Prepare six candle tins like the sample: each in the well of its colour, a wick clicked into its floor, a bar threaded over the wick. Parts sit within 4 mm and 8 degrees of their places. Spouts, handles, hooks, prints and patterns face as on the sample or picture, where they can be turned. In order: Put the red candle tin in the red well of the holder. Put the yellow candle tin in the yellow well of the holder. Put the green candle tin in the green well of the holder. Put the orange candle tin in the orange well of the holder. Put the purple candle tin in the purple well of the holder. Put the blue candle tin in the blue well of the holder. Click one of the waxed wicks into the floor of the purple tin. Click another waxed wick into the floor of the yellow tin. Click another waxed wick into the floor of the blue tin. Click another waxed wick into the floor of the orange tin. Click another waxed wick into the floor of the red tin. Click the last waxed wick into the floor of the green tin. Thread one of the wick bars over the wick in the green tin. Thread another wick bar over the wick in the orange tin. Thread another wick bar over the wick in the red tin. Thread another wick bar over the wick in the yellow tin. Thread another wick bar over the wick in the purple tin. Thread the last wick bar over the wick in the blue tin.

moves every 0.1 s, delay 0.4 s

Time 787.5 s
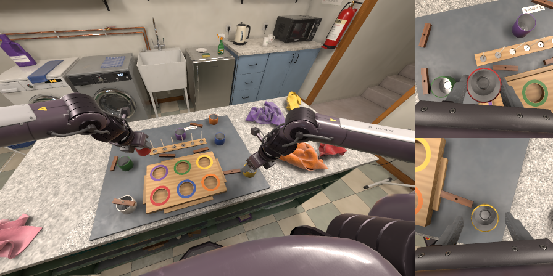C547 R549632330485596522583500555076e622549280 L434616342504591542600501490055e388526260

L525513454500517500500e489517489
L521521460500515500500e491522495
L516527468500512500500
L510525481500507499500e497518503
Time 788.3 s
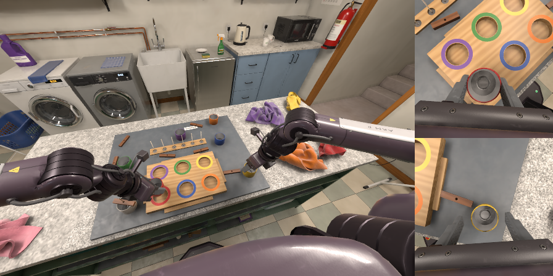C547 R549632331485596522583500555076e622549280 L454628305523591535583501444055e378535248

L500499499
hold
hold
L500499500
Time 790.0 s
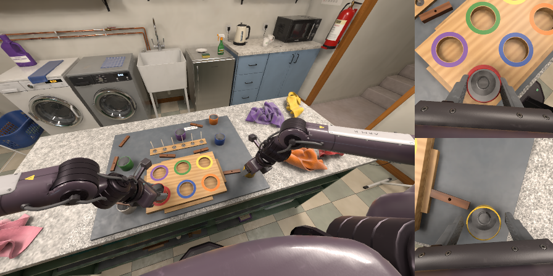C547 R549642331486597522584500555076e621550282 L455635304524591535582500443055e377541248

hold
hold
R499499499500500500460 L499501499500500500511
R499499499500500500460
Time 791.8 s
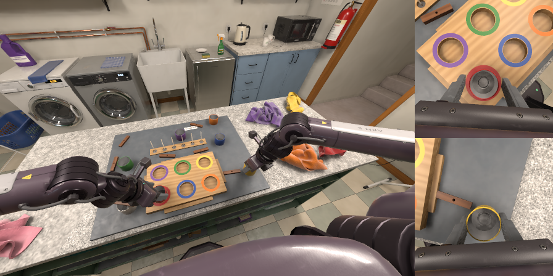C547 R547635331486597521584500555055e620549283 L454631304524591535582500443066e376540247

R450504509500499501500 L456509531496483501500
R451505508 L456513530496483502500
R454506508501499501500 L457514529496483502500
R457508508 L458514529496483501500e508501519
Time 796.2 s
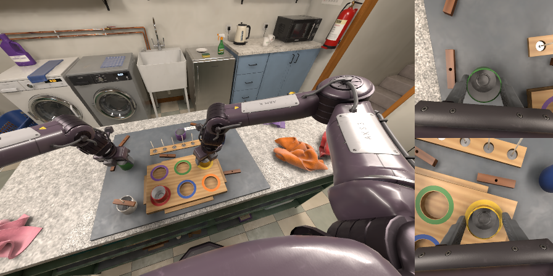C547 R498636342485597521581500558067e578543318 L407638339499597526600500505054e383540257

R509492548505502503500 L551498497500503499500
R509503550506503503500 L550498497500503499500
R508508550506502504500 L549498496500503500500
R508509550506502504500 L549498495500503500500
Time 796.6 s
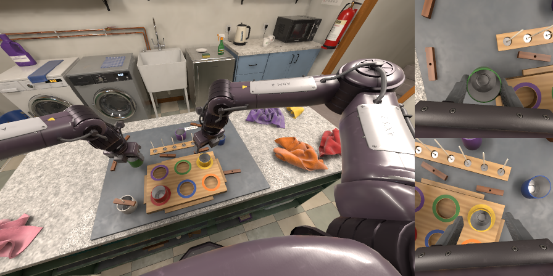C547 R499618349483596523582500557076e581534316 L424631338500596526600500502054e387536262

R509510550506502504500 L550499495500503500500
R509510549506502504500 L547500496500503500500
R508510549506502503500e485510507 L543502496500503499500e529501520
R508510550506503503500e480510508 L534505496
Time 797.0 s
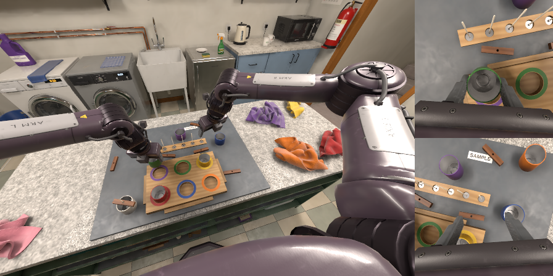C547 R503618371479593531584500555076e582537316 L446630337501597526600500497054e395535271

R507510550507503504500 L521507497500501500500
R506511547507502503500 L510506498
R506512543506502503500 L503502499
R504513533505501502500
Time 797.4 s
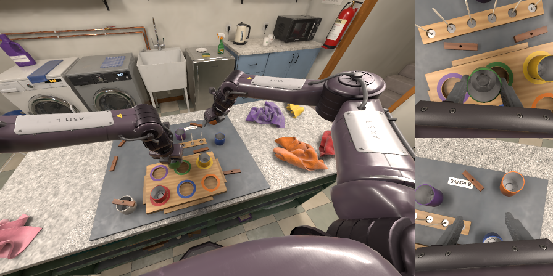C547 R507623393476589539585500552076e578541318 L466630335502597526600499493054e407535280

R503513520503501501500
R501508509502501501500 L499499498
R500503502
hold
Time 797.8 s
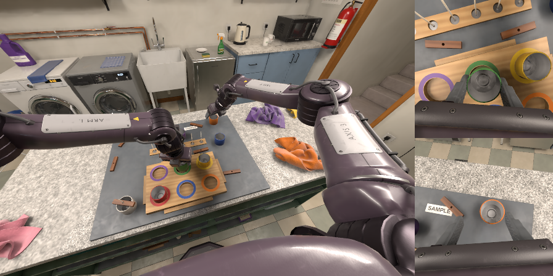C547 R510628415473584547587500549076e569548321 L473633335503597525600500492054e412537283

hold
hold
hold
R499498498
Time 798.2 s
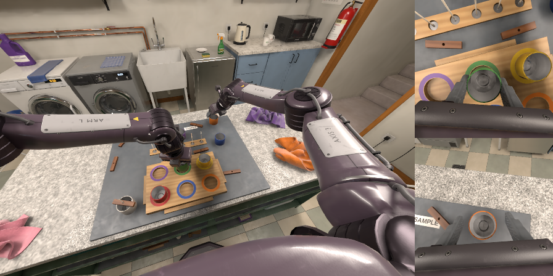C547 R511632421472582550588500548076e564552321 L473633334503597526600499492054e412537283

R498498497 L498500498
hold
hold
hold
R500509496 L499502499
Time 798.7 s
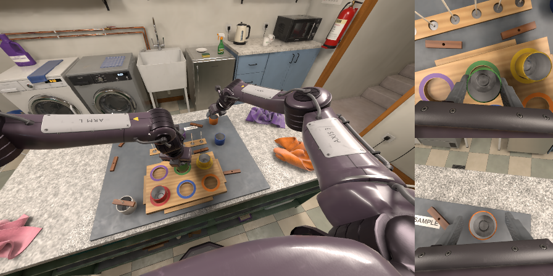C547 R511632421472582550588500548076e564552322 L473633334503597526600499492054e411537283

R499518495 L499506500
R499519495 L499508500
R500515497 L499509499
R500508498 L500509498
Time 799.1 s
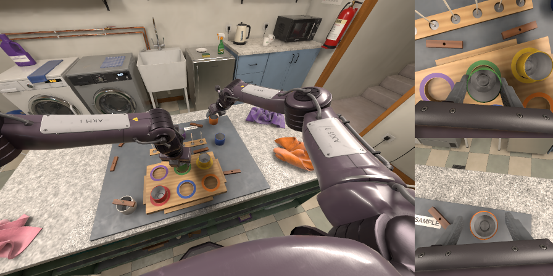C547 R511632421472582550588500548076e564552322 L472633334503597526600499492054e411537283

L500508498
L499505498
R500498498 L499501499
hold
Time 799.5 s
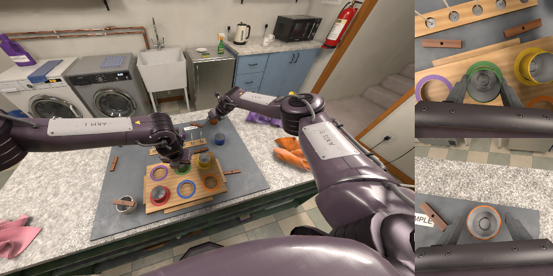C547 R511640420473582550588500548076e563556321 L472637335503597525600500492054e411539284

hold
R500499498500500500460 L500500499500500500512
R500499498500500500460
R500499498500500500460
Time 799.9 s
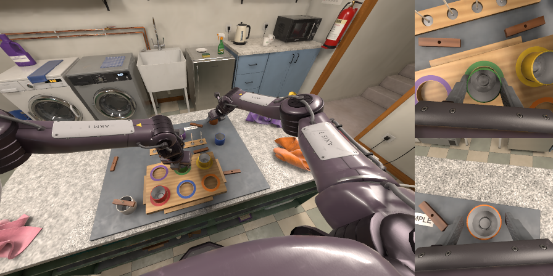C547 R511640420472582550588500548076e563557322 L472639335503597526600499492054e412540284

hold
hold
R499498498500500500460
R500498498500500500490
R500498498500500500490
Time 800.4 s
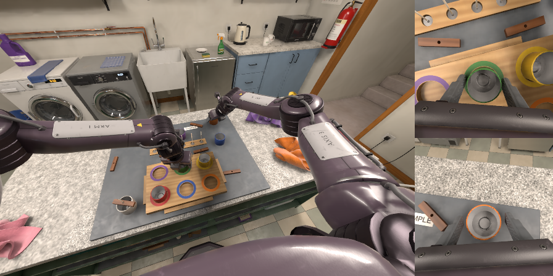C547 R511641420472582550588500548070e563557322 L472639335503597525600499492066e412540284

R500496497500500500490 L499497498500500500510
R499486495500499500500 L499487498
R499475490500498500500 L499476500
R499470476500496500500 L499465504501500500500
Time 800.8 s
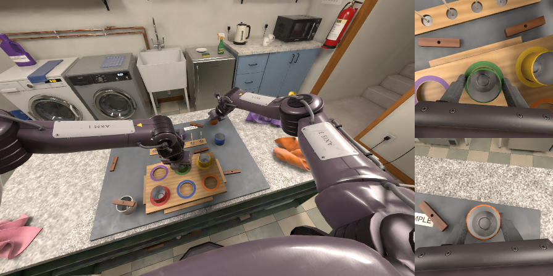C547 R511641420472582550588500548055e563557322 L472639335503597525600499492066e412540284

R498470461500494500500 L498458511
R497477452500492500500 L496464524501500500500
R496486448500491499500e532486487 L493475537502501500500
R495493446500490500500 L491487545502501500500
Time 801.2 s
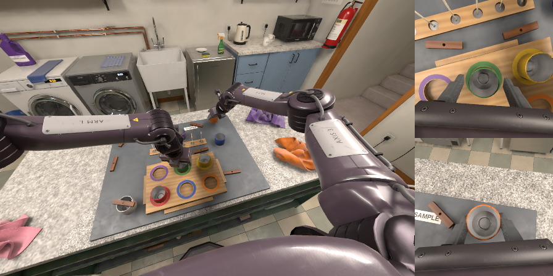C547 R510633417471582549587500550055e567553321 L472632335503597526600500492076e411538283

R495496445500490500500 L490495548502501500500e521501510
R496497445500490500500 L491501548503501500500
R496497444499490500500 L491502548
R495497444499490500500 L491507546503500500500
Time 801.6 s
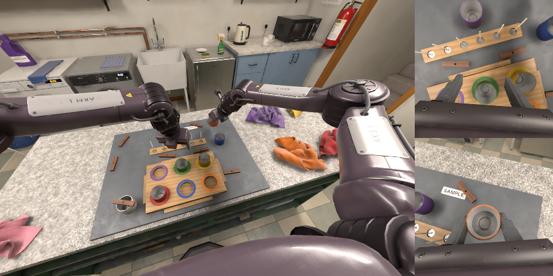C547 R509624397466582546580500560055e583545316 L470618349503596528600500491076e412531283

R495496445500490500500 L492512544504501500500
R496496444500490500500e517499486 L493521537
R496497444500490500500e513499488 L494526528502500500500
R495496445500491500500 L496524515502500500500
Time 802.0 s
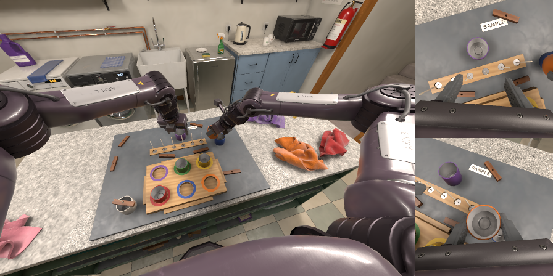C547 R507623372459582540570500571055e597544309 L466619371503595530599500490076e423533287

R496497445499491499500 L498518505
R496500445500490499500 L498510499
R495504446500490500500
R496514452499492500500
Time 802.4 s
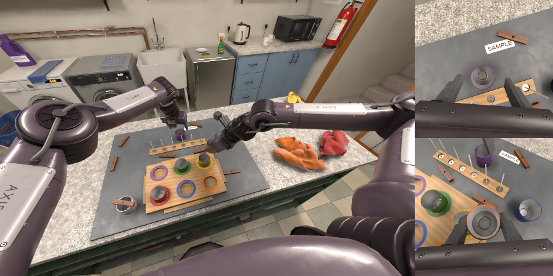C547 R505622348453582534559500581055e605544301 L463628386503594533599500489076e437544292

R497522462499494500500e500508501
R498523478500496500500e498507503
R499518491e498507503
R500510496500499500500e499504502
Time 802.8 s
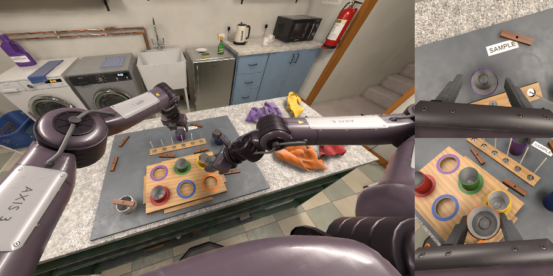C547 R504623325449582527546500589055e610546297 L463632387504594534599500489076e439548293

hold
hold
hold
hold
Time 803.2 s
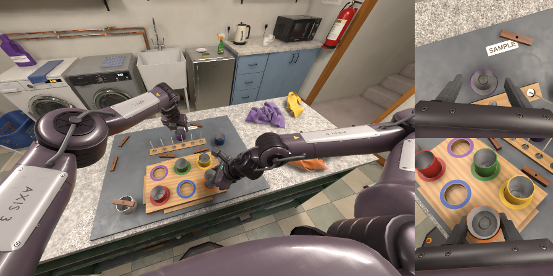C547 R503633316448582524542500591055e610549297 L463632387504594534599500489076e439548293

hold
R499500500
L499499497
hold
hold
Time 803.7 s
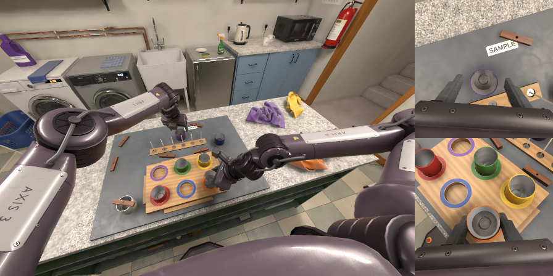C547 R503633316448582524542500591055e610549297 L463632387504594534599500489076e439548293

L499499497
hold
R499502499 L499504498
R499506499 L499514498
R499509498500500499500 L500520498
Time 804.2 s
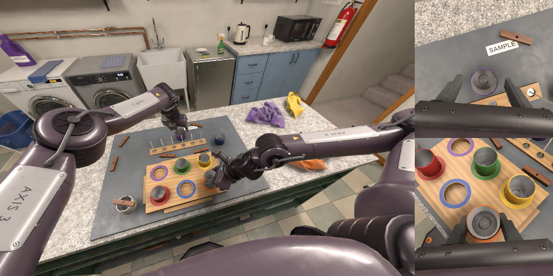C547 R503633317448582524542500591055e610549297 L463632387504594534599500489076e439548293

R499509499 L500518498
R500509499 L499512498
R500510498
R499508498 L499499497
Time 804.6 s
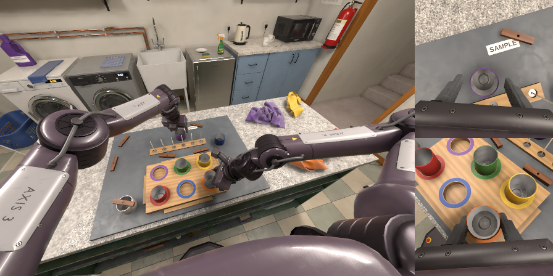C547 R503634317448582524542500591055e610550298 L463635387504594534599500489076e439550293

hold
hold
L499500498500500499500
hold
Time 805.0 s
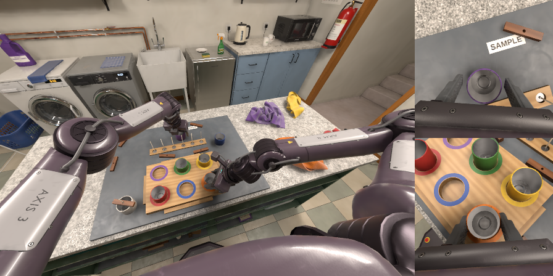C547 R503639317449582524542500591055e609552299 L463641387504594534599500489076e441553293

hold
R500503498500500499511 L499499497500500500460
L498499498500500500460
L498499498500500500460
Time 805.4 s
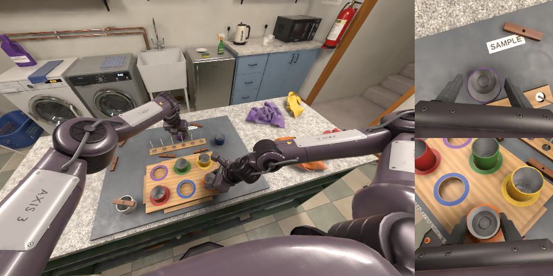C547 R503639317448582524541500591055e609552299 L463641387504594534599500489076e441554293

hold
hold
L499498498501500500460
L499498497501500500490
L499498497500500500490
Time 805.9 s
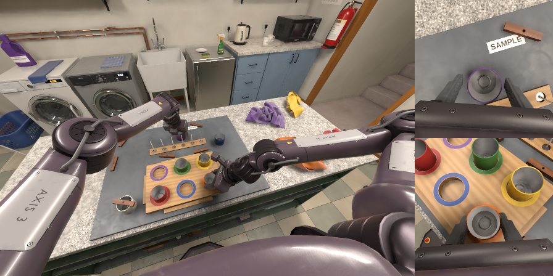C547 R503639317448582523542500591055e609552299 L463641387504594534599499489075e441554293

R500493499500500500510 L500492497500500500490
R500482499 L500480497
R499470499 L499465498
R499459500 L499453497
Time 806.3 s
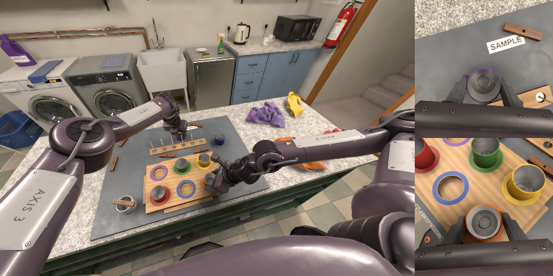C547 R503640316449583523541500591066e608552299 L463641387504594534599500489055e440553293

R502457509500503498500e500480498 L497449492
R505464523499507496500e496479503 L495450485
R507477535497510495500e489483509 L491464473499499500500
R509492544496512494500e486487513 L487483459
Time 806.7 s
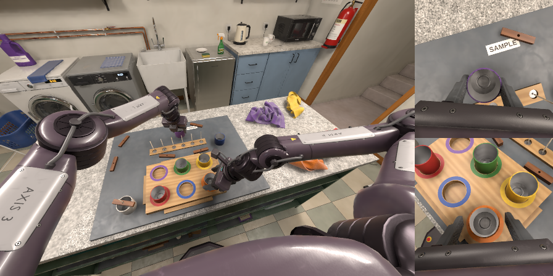C547 R503633316449583523542500591076e610549297 L463632387504594534599500489055e438548293

R510502547496514493500 L485500450
R510508547496514493500 L485510447
R510511546496513494500 L486514447
R511512545495513495500 L486517448500499500500e462510479
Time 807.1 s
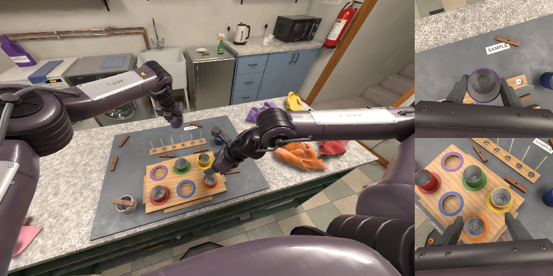C547 R505617326455585526550500587076e608542298 L461612381504594534599500489055e428534289

R512512545495514495500 L486518449e465513478
R511513545495514495500 L486519450499499499500
R510513543495512495500 L487522453
R509513539495511496500e468501517 L488525458
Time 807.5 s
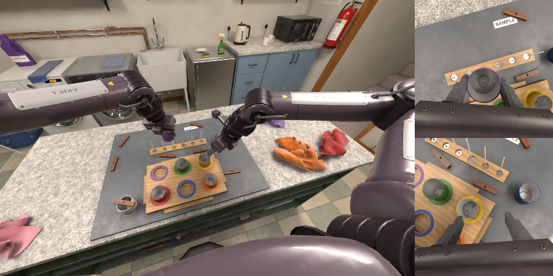C547 R510620348469591528567500575076e601539305 L456615359504594534599500490055e407531279

R507514530497509497500 L491524468
R504512518499506498500 L495520481
R503509508499503499500 L499514491
hold
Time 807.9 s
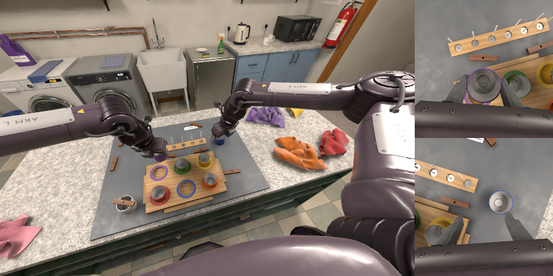C547 R516626368481595524580501560076e589539313 L449623337504594534600499491055e392536269

R501500499
L500499499
hold
hold
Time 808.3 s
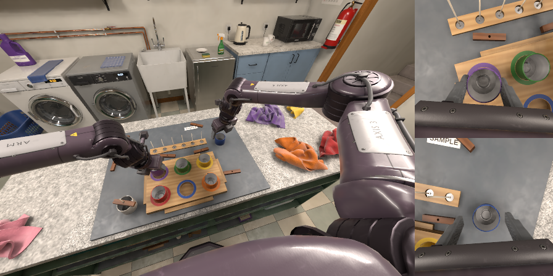C547 R518632378487597522586500551076e582541317 L447633328504594534600499491055e388541265

hold
L501500500
hold
hold
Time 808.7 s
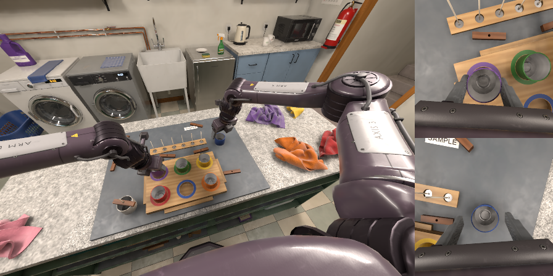C547 R518632378487597522586500551076e581541317 L447633328504594534600499491055e388541265

hold
R500509499 L500502499
R501519499 L500505499
R501520499 L500508499
R501516499500501500500 L500509499
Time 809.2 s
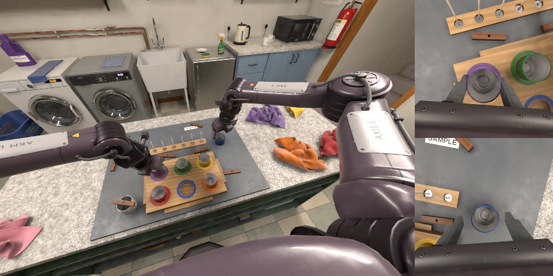C547 R518632378487597522586500551076e581541317 L447633328504594534600499491055e388541265

R501508498 L500510498
R501502498 L500508498
L500504499
R500499499
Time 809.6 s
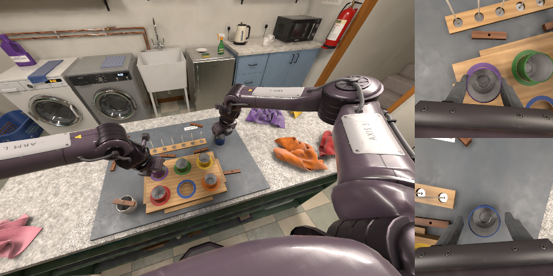C547 R518639378487597522586500551076e580544317 L447635328504594534600499491055e388542265

hold
hold
R500499499500500500460 L500499499500500500511
R500499499501500500460
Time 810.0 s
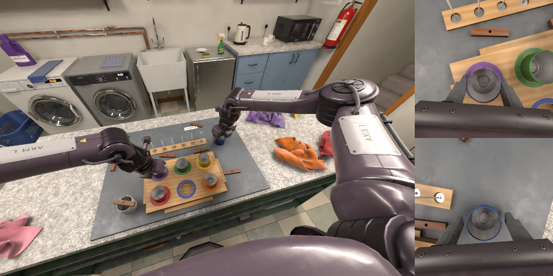C547 R518641378487597522586500551076e580545318 L447639328504594534600499491055e388544266

R500499499501500500460
hold
R500499498500500500460
R500499498500500500460
R500497499500500500490 L500498499
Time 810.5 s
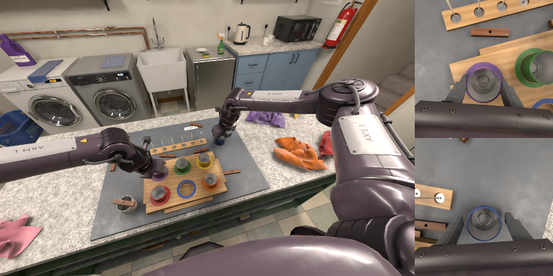C547 R518641378487597523586500551075e580545318 L447639328504594534600499491063e388544266

R500486498500500500490 L500488498
R498473495500499500490 L500475499
R492464483 L498463503e502480497
R485462472 L496459508498500500460
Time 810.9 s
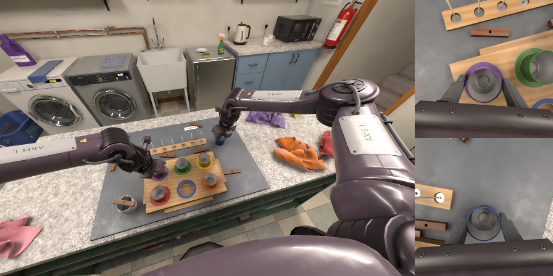C547 R518641378487597523586500551054e580545317 L447639328504594534600499491066e388544266

R479472462500499499500 L489469522495500501460
R475484455499498499500e494489500 L483485537492500501460
R473493453499498500500e491493502 L480495544491500501500
R473497453e490495503 L480497544492500501462
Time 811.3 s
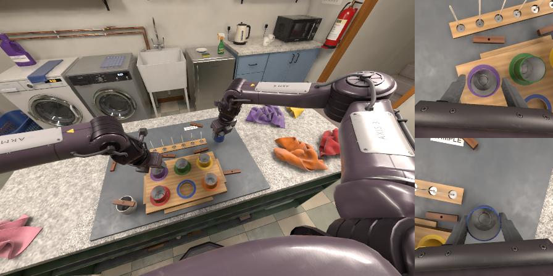C547 R516629373486596523586500551054e583541316 L446627329504594533600499491066e388539264

R473497451500498500500 L482498541492500501500
R473496450500498500500 L483500535493499501500
R473497450499498500500 L488504524496499501500
R473498451 L493508512
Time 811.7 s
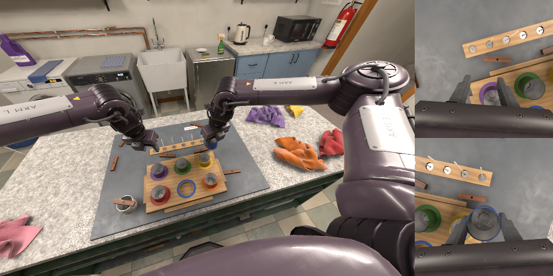C547 R505623354486597522585500553054e582536315 L439621346503598522600499491040e395534271

R473501451500498500500 L497506504500500501500
R473505452
R477514458500499500500
R481523465499499500500
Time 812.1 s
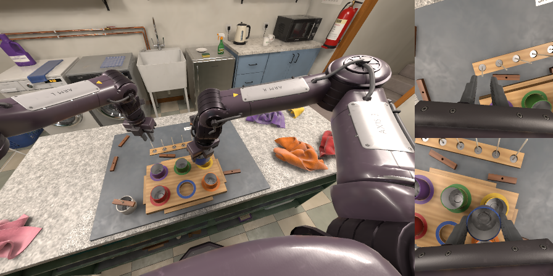C547 R492621333486597521583500555054e574534317 L433622360502599512600499492024e408535281

R489524479e478511503
R496519492500499501500
R500510497
hold
